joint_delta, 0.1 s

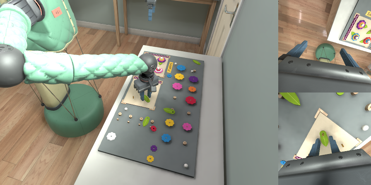R joints 109 57 -124 108 -86 69 94, 737 -359 27, 0 0 -100, -73 -69 0, 31. L joints 94 49 -84 118 -84 96 -110, 668 177 208, 0 0 -100, 0 -100 0, 110. Torso joints 581. Camera 839 -1006 739, -14 68 -72, 98 21 0

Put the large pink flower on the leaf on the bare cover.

R503501502501502504500500
